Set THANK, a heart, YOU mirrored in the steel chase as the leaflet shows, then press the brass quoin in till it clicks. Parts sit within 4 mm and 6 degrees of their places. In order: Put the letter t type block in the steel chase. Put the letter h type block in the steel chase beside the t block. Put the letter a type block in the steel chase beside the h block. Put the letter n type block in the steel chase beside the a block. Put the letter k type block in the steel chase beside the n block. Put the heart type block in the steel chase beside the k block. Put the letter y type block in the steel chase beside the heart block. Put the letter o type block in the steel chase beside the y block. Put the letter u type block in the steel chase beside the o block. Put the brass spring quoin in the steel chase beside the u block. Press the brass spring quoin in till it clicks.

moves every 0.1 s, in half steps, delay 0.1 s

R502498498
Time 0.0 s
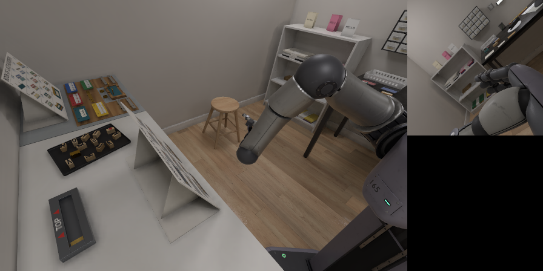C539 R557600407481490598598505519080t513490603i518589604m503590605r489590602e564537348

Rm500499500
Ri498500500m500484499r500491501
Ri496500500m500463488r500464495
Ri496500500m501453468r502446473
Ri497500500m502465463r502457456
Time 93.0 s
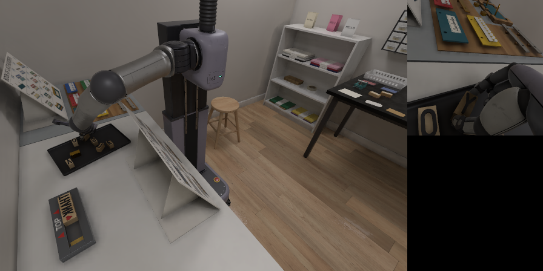C539 R369647424454588505510500600019t513517604i513561605m506537557r491534551e439561374

R504438493500494500500m500500498r500501498
R505440477499486501500
R507448462499476501500
R508466443499464501500m500501498r500501498
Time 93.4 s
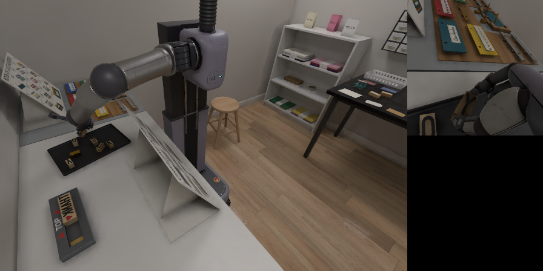C539 R370639422453588503506500600019t513517604i513561605m506537555r491535549e442555372

R511480429500454500500
R513490421500448500500
R513496415500446500500
R515498414499444501500
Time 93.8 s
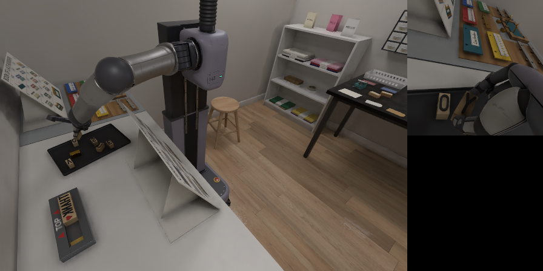C539 R371636412454588492483501599019t513517604i513561605m506538553r491535547e448550369

R515498414499444501500
R515498414499444501500
R516498415497444500500
R517498416497446500500
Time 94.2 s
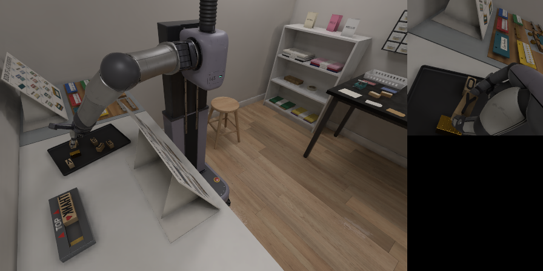C539 R373636398458588478455501589019t513517604i513561605m506538553r491535547e453547368

R517498416497446497500
R519498418497446497500
R518498419497444494500
R519500421496444493500e486472511
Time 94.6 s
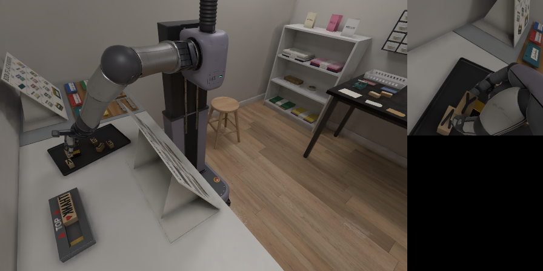C539 R375636385467588466432503573019t513517604i513561605m506538553r491535547e454543368

R522500421496444493500e485472513
R525500421496446493500
R527498421497446492500
R527498421497446492500
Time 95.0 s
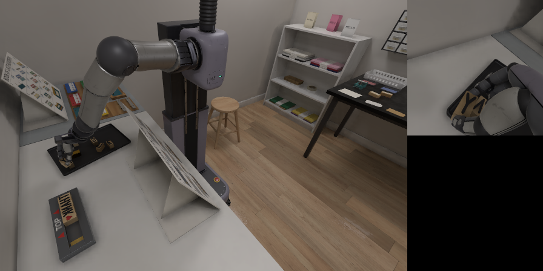C539 R379636372482589457414507550019t513517604i513561605m506538553r491535547e452538370

R530498420499444493500
R532498419499444493500
R534498419500444494500
R539498418500446494500
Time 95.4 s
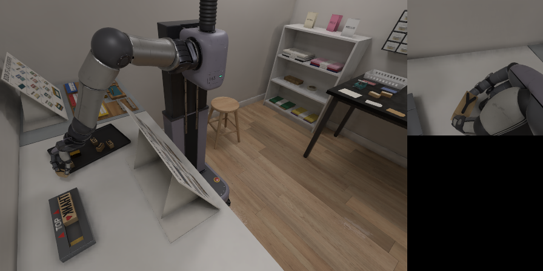C539 R384636360498589454403510524019t513517604i513561605m506538553r491535547e449535372

R542498418499446496500
R544498415500446497500
R549498413499444499500
R551498413499444499500
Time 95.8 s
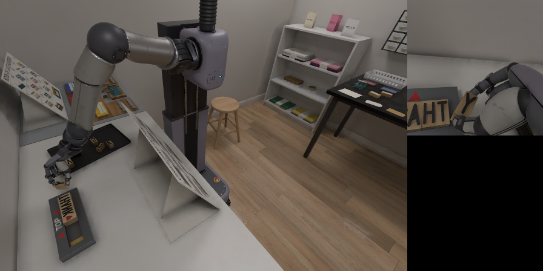C539 R390636347513589456401513496019t513517604i513561605m506538553r491535547e447532374

R554498413497444500500e489502506
R556500415497446500500
R558504415499446501500
R557508419499448501500
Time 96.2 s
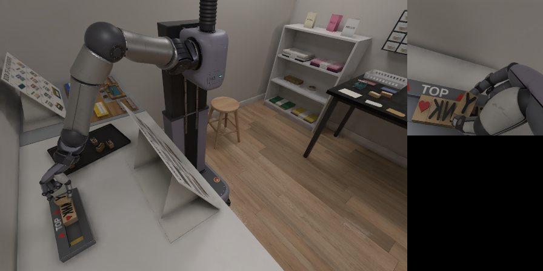C539 R398636334526588461406513467019t513517604i513561605m506538553r491535547e445532375

R554508424497450500500
R546508439497458500500
R536506452497468500500
R522512471500480500500
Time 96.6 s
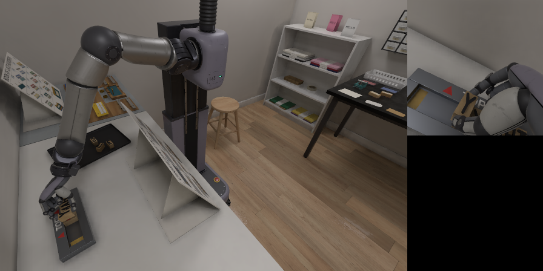C539 R406638323535588468418512445019t513517604i513561605m506538553r491535547e441535377

R513518484500490500500
R506516494
hold
R501504501
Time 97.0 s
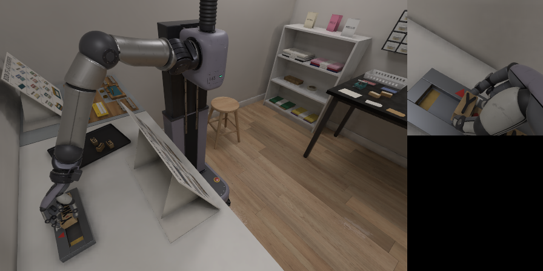C539 R408640320537588470421512439019t513517604i513561605m506538553r491535547e439538377

hold
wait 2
R503500503
R503504503
R503508503
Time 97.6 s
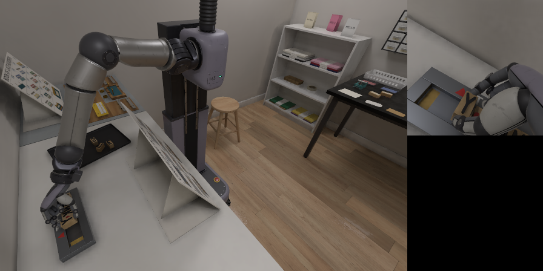C539 R408641320537588470421512439019t513517604i513561605m506538553r491535547e439538377

R503512503
R501514501497500500500
R499514501
R499514501494500506500
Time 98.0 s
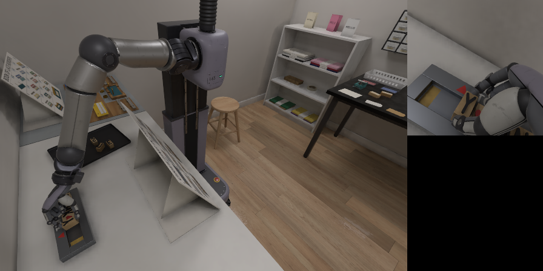C539 R408643320537588469421512439019t513517604i513561605m506538553r491535547e438540377

R503512503492500511500
R504512507487500516500
R504510510487500516500
R502508510490500513500
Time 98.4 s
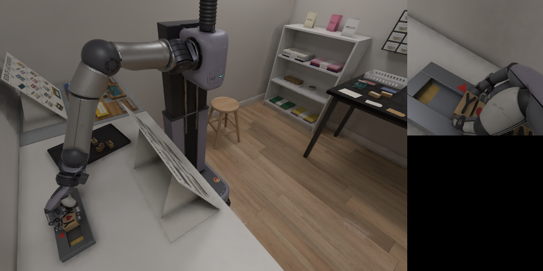C539 R408645320532588466421505439019t513517604i513561605m506538553r491535547e440542376

hold
R500502506
hold
Rt499512497r500501500
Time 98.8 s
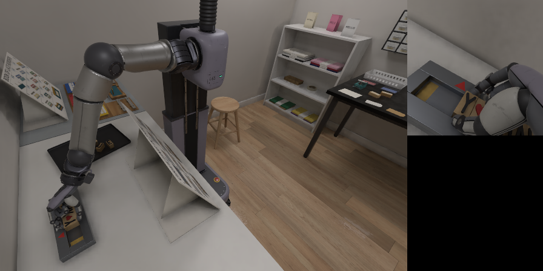C539 R408646321529588463421500439019t514517604i513561605m506538553r491535547e442543374

hold
hold
R500502503t500506499i501494499
Rt501500500i500499500r500499500
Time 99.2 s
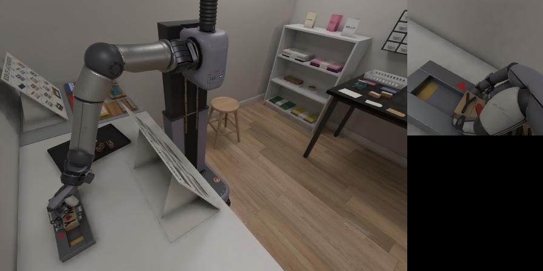C539 R408646321528588462421499439019t513517604i513561605m506538553r491536547e442543374

R500500503t500498500i500502500
R501496501t500497500i500503500
R501486501t500496500i500504500
R501474501t500495500i500505500m500499502r500500502
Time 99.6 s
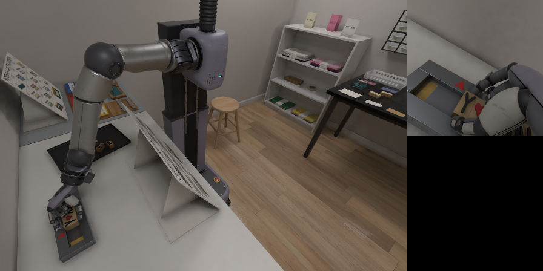C539 R408646321528588463421500439023t514515604i513563605m506538553r491535547e442543374

R500456503500502500500t499496500m500500505r500499504
R494446511500506500500m500500505r500499505
R483450528500514500500m500500505r500499505
R468462547501526501500m500500504r500499504
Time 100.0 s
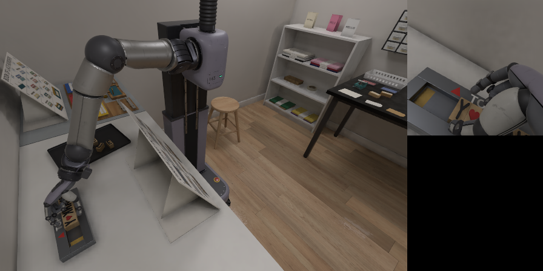C539 R407640322528588462420500440029t513510604i513567605m506537558r491534552e444539374

R453476568503538500500m500499504
R442486585503546500500r500500502
R436492597501552499500
R433494603501554499500
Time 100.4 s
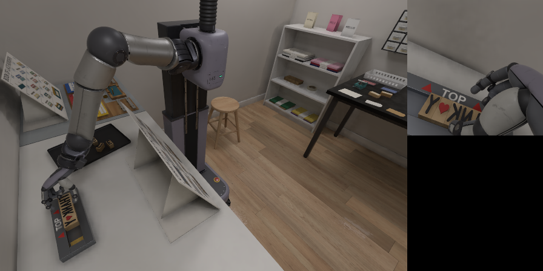C539 R400636332521589459410501456029t513510604i513567605m506536562r491534555e446535374

R433494605501556499500
R435496607503556500500
R438496610503556500500
R439496611503556500500
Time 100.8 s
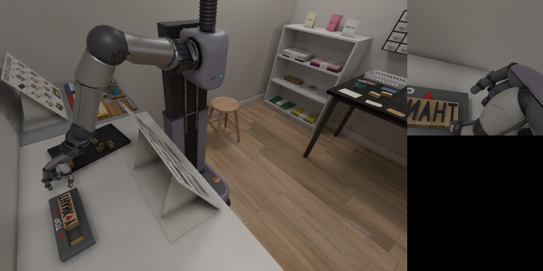C539 R390636347509589455401502483029t513510604i513568605m506536562r491534556e446534374

R442496614503556500500
R445496617501556501500
R449498618501556501500
R452498621501556501500
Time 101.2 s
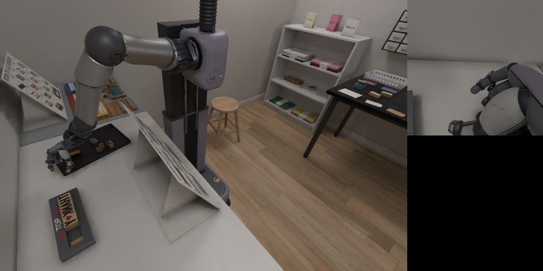C539 R380636364496589455401502513029t513510604i513568605m506536562r491534556e445534375

R456498625501556501500
R460498626500556503500
R466500629500556503500
R470500630500556503500
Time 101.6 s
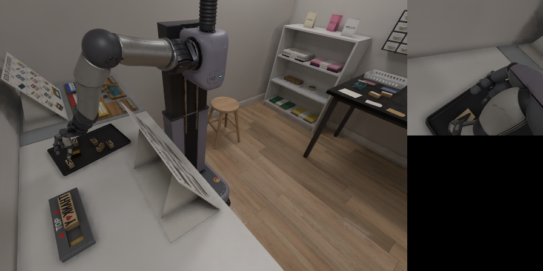C539 R373636383483589459409502541029t513510604i513568605m506536562r491534556e442536376

R473504630499556504500
R477508629499554504500
R483512623499550504500
R486514612500544503500
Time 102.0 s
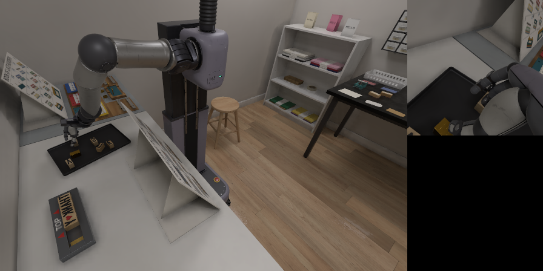C539 R368637403471589465424501565029t513510604i513568605m506536562r491534556e437539378

R490514588500536503500
R492512565500528503500
R498508540
hold
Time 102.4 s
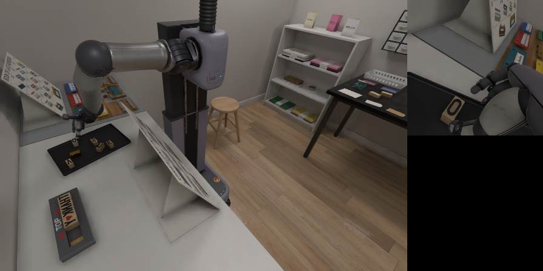C539 R366639417463588471438500578029t513510604i513568605m506536562r491534556e433544380

hold
hold
hold
R491512492
R481526482
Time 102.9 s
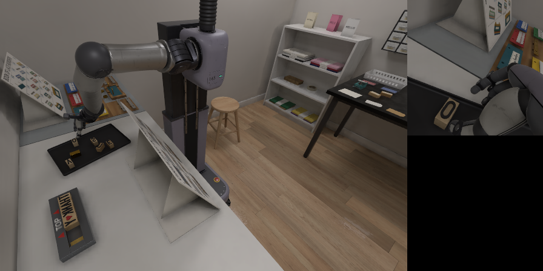C539 R366639418462588472440500580029t513510604i513568605m506536562r491534556e432545381

R477538480
R481540485
R490534490
R496526496t500505500i500496500
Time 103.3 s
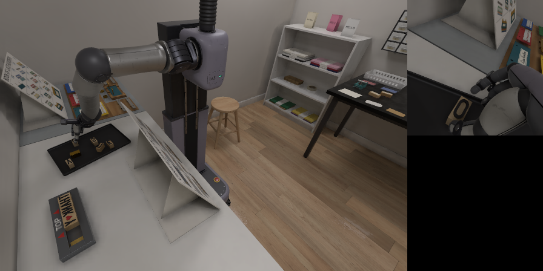C539 R362645416462588472440500580029t513510604i513568605m506536562r491534556e431549382

R500516497t500512500i500489500
Rt500505500i500496500r500500499
Ri500498500r501500500
R503502500t500502499i500496499
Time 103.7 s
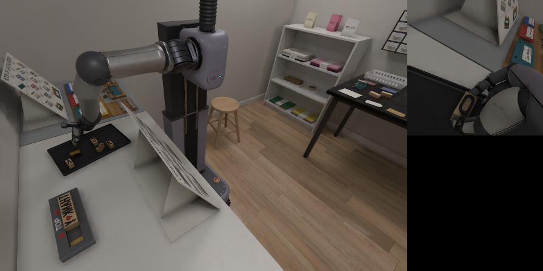C539 R362648415462588472440500580021t513516604i513562605m506536562r492534555e429551382

Rt500508499i500491498m500500498r500500498
Rt500512498i501487497m500500497
Rt500512498r499500497
Rt501512498i502487498m500500497r500500498
R503496500m500500497r500500498
R503482500t500512498r500500498
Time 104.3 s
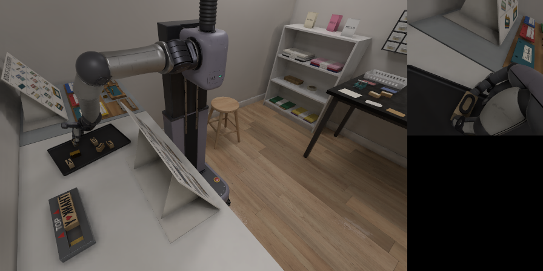C539 R362648415462588472440500580019t513517604i513561605m506536559r492534552e429551383

R501466499m500500497r500500498
R501448496500498500500
R506438491500496500500i501488497m500500497r500501498
R511438474499486499500
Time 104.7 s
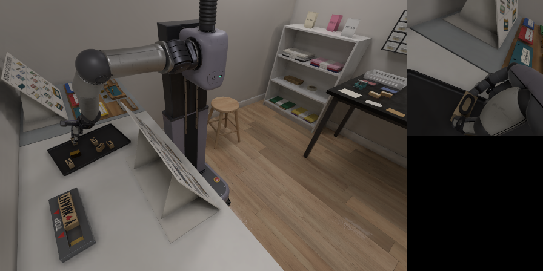C539 R362645415462588472440500580019t512517604i513560605m506536555r492534550e430549382

R515448456497478497500
R522464435496466496500m500501499r500501498
R527478418496458493500
R532488408496452493500
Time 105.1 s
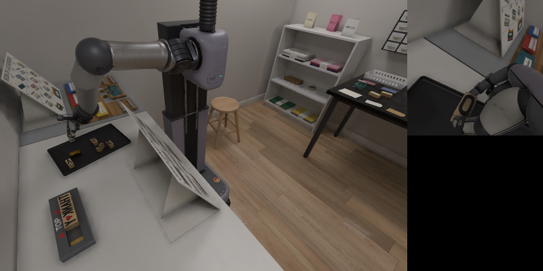C539 R364637410466588468432501574019t512516604i513560605m506537553r492535548e434541380

R534492402496450493500
R536494401497448494500
R537494399497448494500
R540496396497448494500
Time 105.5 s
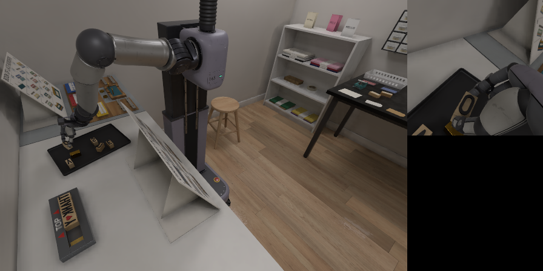C539 R369635395479589459416505554019t512516604i513560605m506537553r492536547e436537380

R541496395497448494500e516484496
R543496393494450494500
R546496393496450496500t502513497r500501500
R548498393496450496500
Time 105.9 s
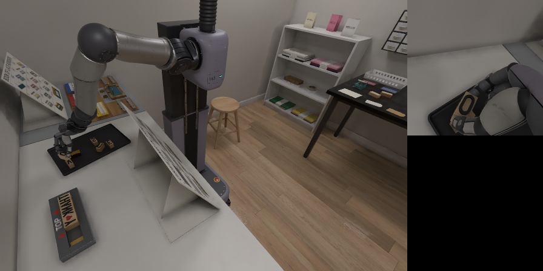C539 R375635379493588454405508530019t512516604i513560605m506537553r492536547e439534379

R551498391496448496500
R554498391499448496500
R557498388499450496500
R560498388499450499500
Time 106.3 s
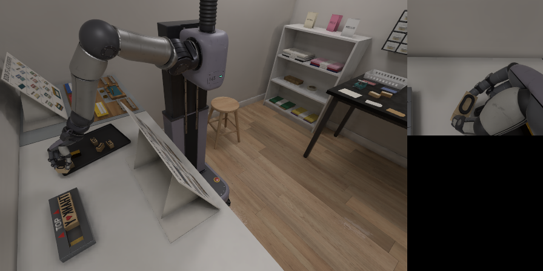C539 R382635363508588452401511503019t513517604i513560605m506537553r492537547e440532379

R562500388499450499500
R565500388499450499500
R568500388500450500500
R571502388500452500500
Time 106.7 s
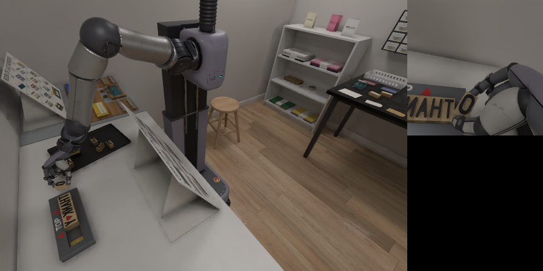C539 R392635345521587456403512477019t513517604i513560605m506537553r492537547e441531379

R574504387500452500500
R572508392500454500500
R570510400500456500500
R558510417500464500500
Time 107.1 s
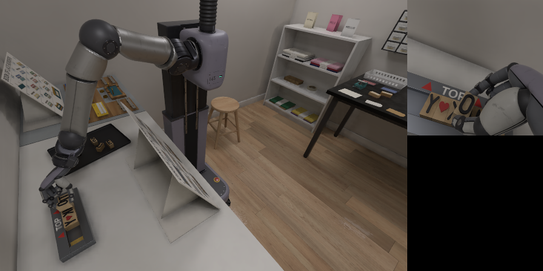C539 R403636328532587463412512454019t513517604i513560605m506537553r492537547e440532379

R546510436499472501500
R529514459499482501500
R517520480
R507516493
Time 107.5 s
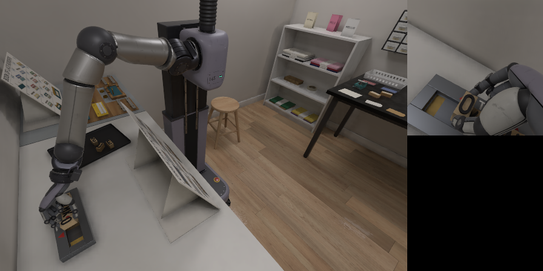C539 R410638317537588469421512440019t513517604i513560605m506537553r492537547e437536379

hold
hold
hold
hold
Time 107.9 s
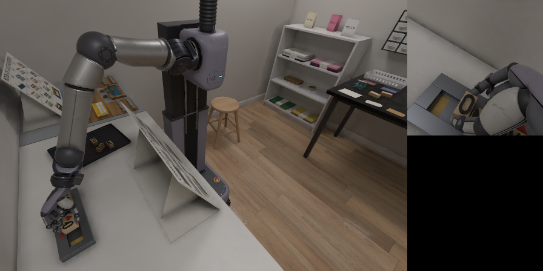C539 R411640316538588469422512438019t513517604i513560605m506537553r492537547e436538379

R501500501
hold
R501504501
R501508504500502503500
R501512504t500512498
R503514503
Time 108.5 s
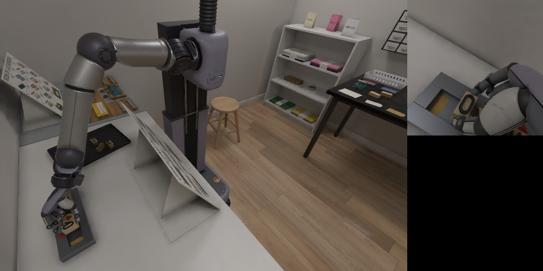C539 R411641316537588469422511439019t513517604i513560605m506537553r492537547e436539379

R500514500499500501500
R500512500497500503500
R501512501493500507500
R504510504489500514500
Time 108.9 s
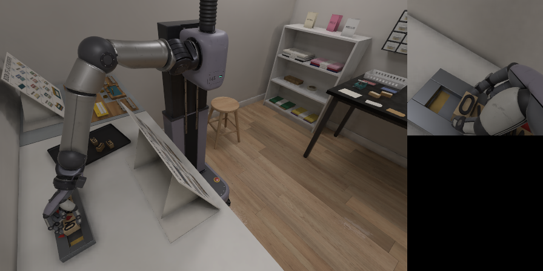C539 R411643316536588469422510439019t513517604i513560605m506537553r492537547e437541378

R506512508487500516500
R503510511489500514500
R500506508493500510500
R499504507
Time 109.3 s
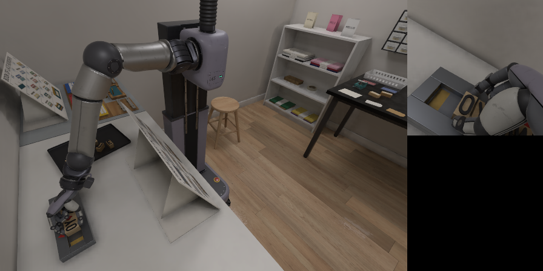C539 R411645317530588464421501438019t513517604i513560605m506537553r492537547e441543375

hold
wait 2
Rt500509498i501491498
R500502503t500503500i500497500
R500500503t500499500i500501500
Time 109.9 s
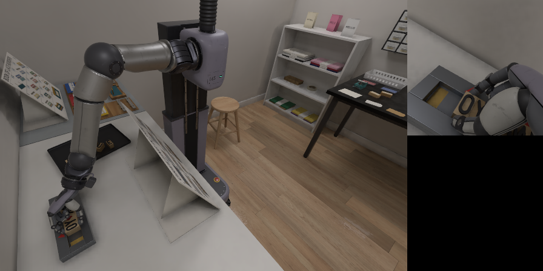C539 R411646318528588463421499438019t513517604i513560605m506537553r492537547e442543374

R501496501t500498500i500502500
R501486501t499497500i500503500
R501472501t499496500i500504500
R503454500t499495500i500505500m500499504r500498503
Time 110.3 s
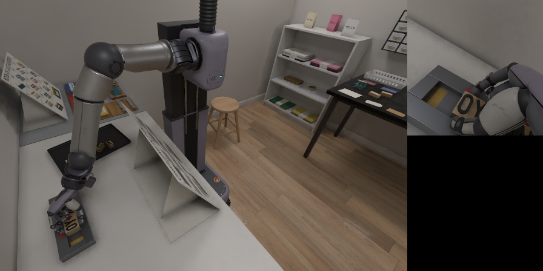C539 R410645318528589463421499438024t513514604i513563605m506537553r492537547e442543374

R501444501501504499500t500497500m500500505r500497505
R499450504507512496500t500499500m500500506r500498506
R494464506513522493500m500500505r500499505
R490478507517530489500m500500504
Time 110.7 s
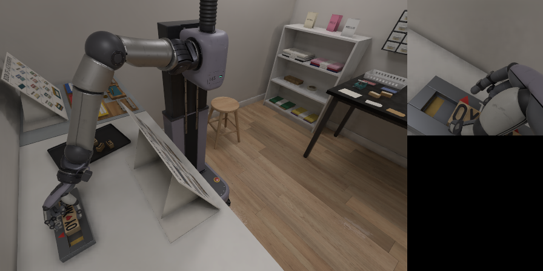C539 R410638318528589463419501441029t513511604i513567605m506537559r492534552e444537374

R487488510520538483500r500500502
R485492513521542479500
R483494514520544477500
R482496519518546476500m500500501
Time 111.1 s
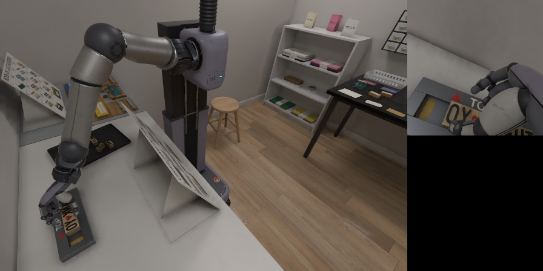C539 R408636319529590467410514458029t513511604i513568605m506537562r492534555e444533376

R482496519515548476500
R480496520512550479500
R480494523511550480500
R480494526510552484500
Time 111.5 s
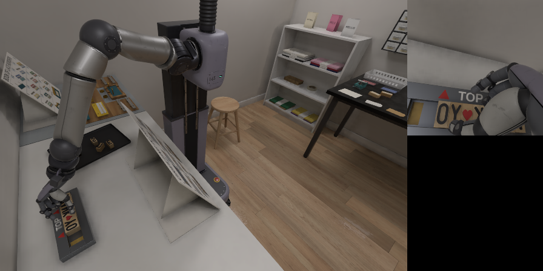C539 R405636322532589466405528483029t513511604i513568605m506537562r492534555e441532378

R479494527510552487500
R478494531508554491500
R478494534508554494500
R479494538510554498500
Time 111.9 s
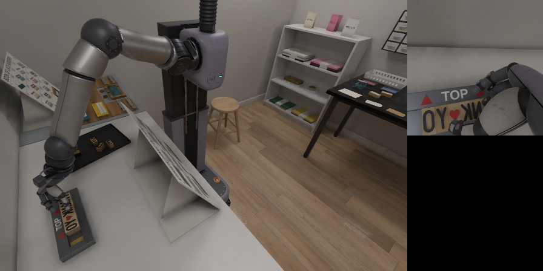C539 R401635326528588462407535511029t513511604i513568605m506537562r492534555e442531378

R481494543510554501500
R482494547511554503500e532500481
R482494553510554504500
R484494557511554506500
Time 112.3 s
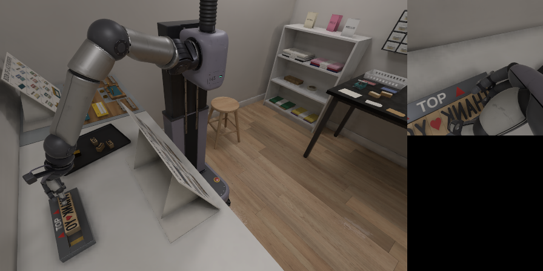C539 R398635332517590460414533538029t513511604i513568605m506537562r492534555e447531375

R482496564511554506500
R487496571511554508500
R490498579511554508500
R492498588510554510500
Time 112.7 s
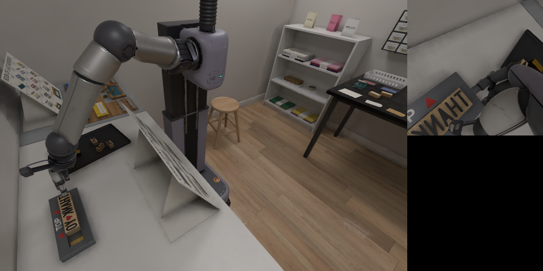C539 R395634342503593462427528563029t513511604i513568605m506537562r492534555e452531372

R495498596510554510500
R497498603510554510500
R500500612510554510500
R503500620511552511500
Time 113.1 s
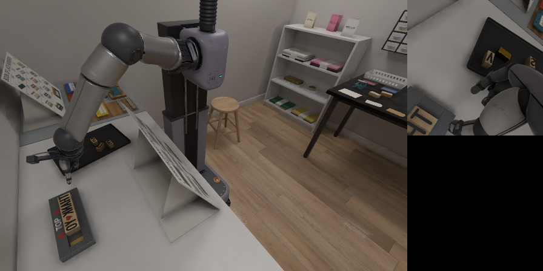C539 R393634356489594468447521582029t513511604i513568605m506537562r492534555e457532370

R506502626511552511500e508508494
R508502631514550511500
R513504636513550510500
R514506640516550510500
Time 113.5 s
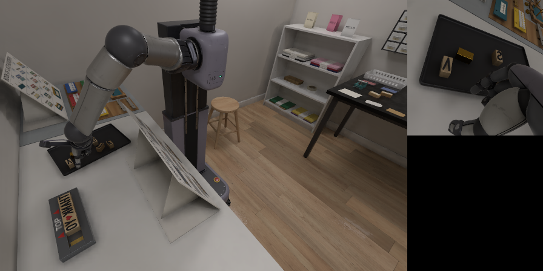C539 R394635376476595479470514594029t513511604i513568605m506537562r492534555e459532369

R516508638516550507500
R516512630516546507500
R514516617516540504500
R511514595513532504500
